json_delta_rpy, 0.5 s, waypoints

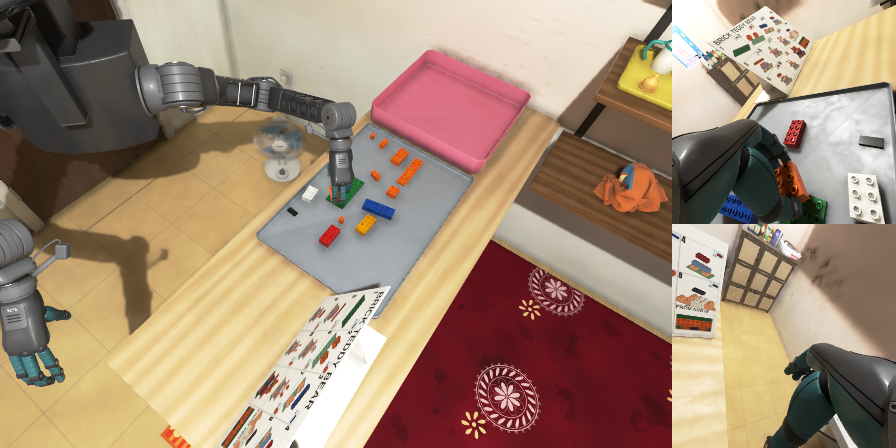R 636 10 1011, 0 0 -100, 100 0 0, 96, tips 15 -12 123, 21 106 124, 4 106 125, -13 107 122. L 249 624 850, 0 0 -100, -100 4 0, 42, tips 15 -17 124, 24 -74 126, 6 -74 125, -10 -43 56. Base. Camera 950 423 1781, -53 16 -83, 21 98 5

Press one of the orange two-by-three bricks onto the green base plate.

{"right": {"position": {"x": 0.0, "y": -0.2, "z": -0.1}, "rotation": {"roll": -0.1, "pitch": 0.0, "yaw": 0.0}}, "left": {"position": {"x": -17.3, "y": 24.1, "z": -12.0}, "rotation": {"roll": 0.0, "pitch": -0.1, "yaw": 40.3}, "grip": 0.28, "thumb": {"thumb_x": 2.0, "thumb_y": -30.1, "thumb_z": -8.0}, "index": {"index_x": -1.4, "index_y": 15.6, "index_z": -3.2}, "middle": {"middle_x": -0.5, "middle_y": 15.9, "middle_z": -5.0}, "ring": {"ring_x": 0.0, "ring_y": 0.3, "ring_z": 0.3}}, "base": {"forward": -0.2, "left": 0.1, "turn_left": -0.1}}
